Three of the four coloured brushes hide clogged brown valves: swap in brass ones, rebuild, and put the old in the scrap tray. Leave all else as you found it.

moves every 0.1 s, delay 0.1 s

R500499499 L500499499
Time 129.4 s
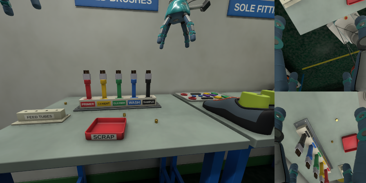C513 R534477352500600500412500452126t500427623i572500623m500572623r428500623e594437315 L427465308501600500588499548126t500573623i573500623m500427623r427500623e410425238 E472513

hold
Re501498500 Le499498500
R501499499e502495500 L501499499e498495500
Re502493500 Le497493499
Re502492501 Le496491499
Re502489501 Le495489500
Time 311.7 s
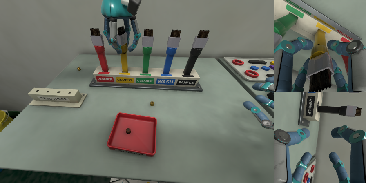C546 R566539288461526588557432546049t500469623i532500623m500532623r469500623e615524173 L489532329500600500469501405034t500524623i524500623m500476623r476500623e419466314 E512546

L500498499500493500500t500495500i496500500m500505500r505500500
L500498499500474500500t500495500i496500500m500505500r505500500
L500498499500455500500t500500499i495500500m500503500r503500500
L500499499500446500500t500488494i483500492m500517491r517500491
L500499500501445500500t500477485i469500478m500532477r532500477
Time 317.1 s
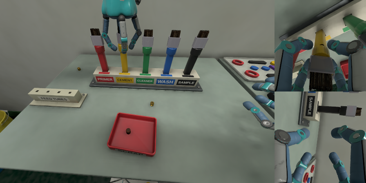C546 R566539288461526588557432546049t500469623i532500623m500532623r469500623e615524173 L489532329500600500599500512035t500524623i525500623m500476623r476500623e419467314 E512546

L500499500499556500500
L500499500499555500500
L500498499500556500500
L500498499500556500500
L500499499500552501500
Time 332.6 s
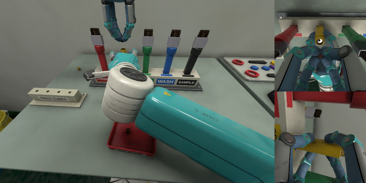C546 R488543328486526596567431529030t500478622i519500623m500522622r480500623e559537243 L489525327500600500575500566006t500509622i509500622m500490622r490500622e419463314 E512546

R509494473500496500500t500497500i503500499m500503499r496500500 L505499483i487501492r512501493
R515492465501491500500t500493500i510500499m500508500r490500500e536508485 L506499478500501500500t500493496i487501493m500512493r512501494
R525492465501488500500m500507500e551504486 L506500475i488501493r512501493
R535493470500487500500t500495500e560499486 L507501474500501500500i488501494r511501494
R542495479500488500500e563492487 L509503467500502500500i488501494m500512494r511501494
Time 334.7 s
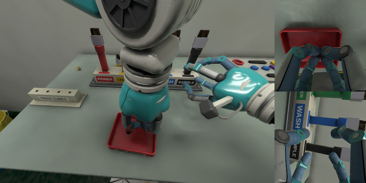C546 R537539305461526588557431546049t500469623i531500623m500531623r469500623e619525220 L503554278500600500581500558007t500510621i510500622m500489623r489500622e442483312 E512546

L500515499i489502494r511502494
L500516499i489502494r511502494
L500513498i489502494r511502494
L500509499i489502494r511502494
L500505499i489502494r511502494
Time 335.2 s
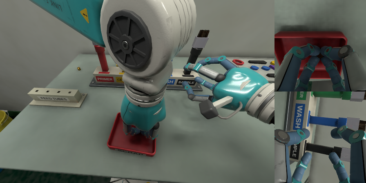C546 R537539305461526588557431546049t500469623i531500623m500531623r469500623e619525220 L503562277500600500581500558007t500510621i510500622m500489623r489500622e442488311 E512546

Li489502494r511502494
Lt500492496i487502493m500513493r512502493
Lt500491495i485502492m500514492r514502492
Lt500490494i484502491m500515491r515502491
Lt500495497i492501496m500508496r507501496
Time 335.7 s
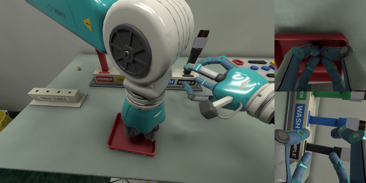C546 R536539305461526588557431545049t500469623i531500623m500531623r469500623e619525220 L503563277500600500581500558006t500510622i510500622m500490622r490500622e442489310 E512546

Lt500501500i501500500m500499500r499500500
Lt500502500i502500500m500498500r498500500
Lt500503500i503500500m500497500r497500500
Lt500504500i504500500m500496500r496500500
Lt500509500i510500500m500491500r491500500
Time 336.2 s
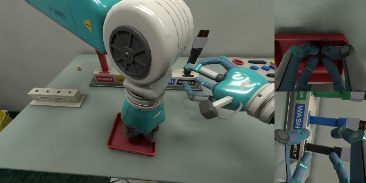C546 R536539305461526588557431546049t500469623i531500623m500531623r469500623e619525220 L503564277500600500581500558011t500512622i512500623m500488622r488500622e442489310 E512546

L500498500t500508501m500491501r492500501
Lt500506501
Lr496500501
hold
hold
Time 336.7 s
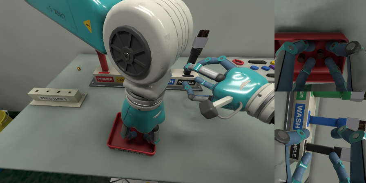C546 R536539305461526588557431545049t500469623i531500623m500531623r469500623e619525220 L503563277500600500581500558029t500521623i521500623m500479623r479500623e442489310 E512546

L500498499t500501500
L501491502
L503482506
L507480518
L514484532
L518491540
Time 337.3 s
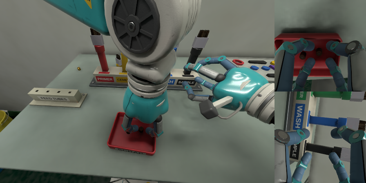C546 R537539305461526588557431545049t500469623i531500623m500531623r469500623e619525220 L504558281500600500581500558030t500522623i522500623m500478623r478500623e442485312 E512546

L518499540
L513505530
L508509519
L504508509
hold
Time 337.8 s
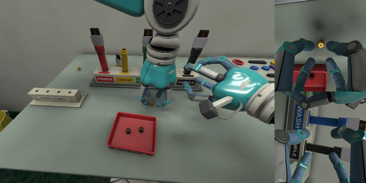C546 R537539305461526588557431546049t500469623i531500623m500531623r469500623e619525220 L512558299500600500581500558030t500522623i522500623m500478623r478500623e444484311 E512546

L500500499
hold
L500499499
L500501499
L500504498
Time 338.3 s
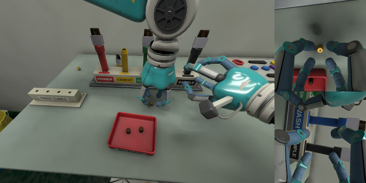C546 R536539305461526588557431545049t500469623i531500623m500531623r469500623e619525220 L513560300500600500581500558030t500522623i522500623m500478623r478500623e444484311 E512546

L500507498
L499508498
L499508498
L499506499
L500504500e501499500
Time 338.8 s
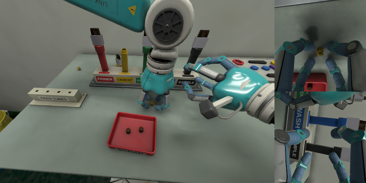C546 R536539305461526588557431546049t500469623i531500623m500531623r469500623e619525220 L513564299500600500581500558030t500522623i522500623m500478623r478500623e445487311 E512546

L500502500
L500502500
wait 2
L499499500t500496500i496500500m500504500r504500500
L499498500
L499497500t500496500m500505500r504500500
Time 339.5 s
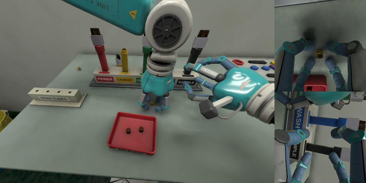C546 R536539305461526588557431545049t500469623i531500623m500531623r469500623e619525220 L513565299500600500581500558030t500522623i521500623m500479623r479500623e445486311 E512546

Lt500496500i496500500m500505500r504500500
Lt500496500i496500500m500505500r504500500
Lt500496500i496500500m500505500r504500500
L500499500t500496500i496500500m500505500r504500500
Lt500496500i496500500m500505500r504500500
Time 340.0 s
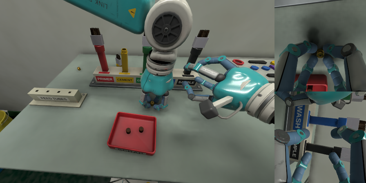C546 R536539305461526588557431545049t500469623i531500623m500531623r469500623e619525220 L512564299500600500581500558016t500515623i515500623m500485623r485500623e445486311 E512546

Lt500496500i496500500m500505500r505500500
L500498499t500496500i495500500m500505500r505500500
L500492499t500501500i495500500m500501499r505500500
L500484499t500499499i498500499m500504498r502500499
L499473500500499500500t500494497i493500496m500510495r508500495
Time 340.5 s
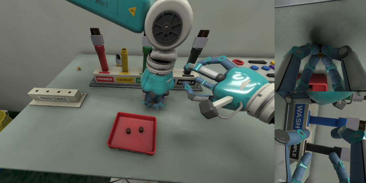C546 R537539305461526588557431545049t500469623i531500623m500531623r469500623e619525220 L512563299500600500581500558009t500512624i511500624m500489624r489500624e445485311 E512546

L499462501t500489494i487500491m500516491r514500491
L498452502500498500500t500488494i484500490m500518490r517500490
L497447504500498500500
L494446507500498500500
L491446511499497500500m500517490
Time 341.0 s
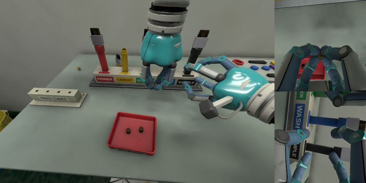C546 R536539305461526588557431545049t500469623i531500623m500531623r469500623e619525220 L512542301500600500580500560006t500510623i510500622m500491623r490500623e442473314 E512546

L485451517499497500500
L480457525500498500500
L474472533500498500500
L470487538500497500500
L468498540
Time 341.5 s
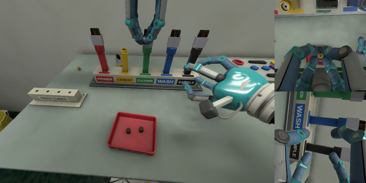C546 R536539305461526588557431545049t500469623i531500623m500531623r469500623e619525220 L502519312500600500577500564006t500510623i510500622m500491623r490500623e430460315 E512546

L471504536500498501500
L479508526
L488510516
L495507507
L498502501
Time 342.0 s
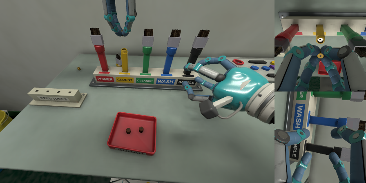C546 R536539305461526588557431546049t500469623i531500623m500531623r469500623e619525220 L489522329500600500575500566006t500510623i510500622m500491623r490500623e419461314 E512546

hold
hold
hold
hold
L501505498
L502512497
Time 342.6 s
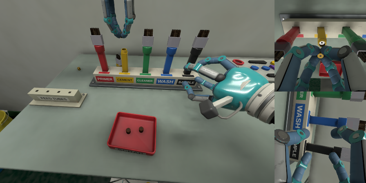C546 R537539305461526588557431545049t500469623i531500623m500531623r469500623e619525220 L489523329500600500575500566006t500510623i510500622m500491623r490500623e419462314 E512546

L502515497
L501514497
L501510498
L500507498
L500505499
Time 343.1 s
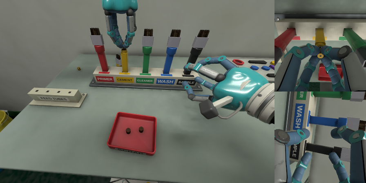C546 R536539305461526588557431546049t500469623i531500623m500531623r469500623e619525220 L490530328500600500575500566006t500510623i510500622m500491623r490500623e420466314 E512546

L500505499
L500505499
L499506499i486501492
L500505499
L500502499
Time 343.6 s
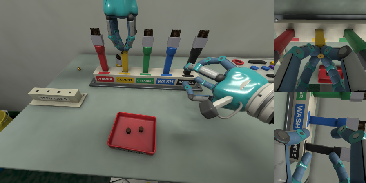C546 R537539305461526588557431545049t500469623i531500623m500531623r469500623e620525220 L490532328500600501575500566006t500510623i510500622m500491623r490500623e420467314 E512546

hold
hold
hold
Lt500494497i493500497m500509496r508500496
L499501499t500499500i499500500m500501500r501500500
Lt500502500i501500500m500499500r499500500
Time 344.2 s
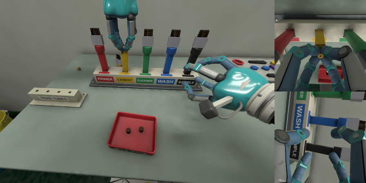C546 R536539305461526588557431545049t500469623i531500623m500531623r469500623e619525220 L490532328500600500575500566006t500510623i510500622m500491623r490500623e420467314 E512546

L500500499t500503500i503500500m500497500r497500500
Lt500504499i504500500m500496499r497500499
L500499500t500508500i510500501m500490499r492500499
L499500501t500515500i518500501m500483500r484500500
L499502501t500522500i524500501m500477500r477500500
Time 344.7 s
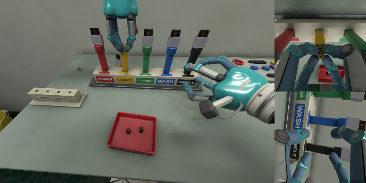C546 R536539305461526588557431546049t500469623i531500623m500531623r469500623e619525220 L490532328500600500575500566016t500516623i514500622m500486623r486500623e420467314 E512546

L498507501t500526500i528500501m500473500r473500500
L499512501i520500500
L499517501i512500500
L499521500
L500522500t500501500
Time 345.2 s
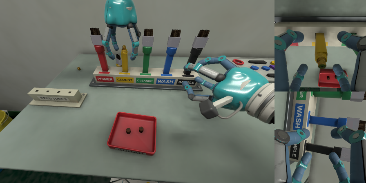C546 R537539305461526588557431545049t500469623i531500623m500531623r469500623e619525220 L489537329500600500575500566075t500545623i544500623m500457623r457500623e420470314 E512546

L500521499
L500518499
L499515499
L499512499
L500510500
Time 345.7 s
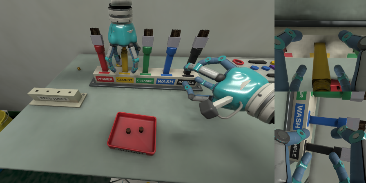C546 R537539305461526588557431546049t500469623i531500623m500531623r469500623e619525220 L489549329500600500575500567078t500546623i545500623m500455623r455500623e421476314 E512546

L501509500
L500510499
L499510499
L499513498
R500499501 L499514498
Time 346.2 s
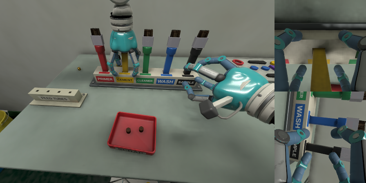C546 R537539305461526588557431545049t500469623i531500623m500531623r469500623e619525220 L490552330501600501575499566078t500546623i545500623m500455623r455500623e422479314 E512546

L498515498
L498515498499500501500
L498513498
L497502498
L497488498
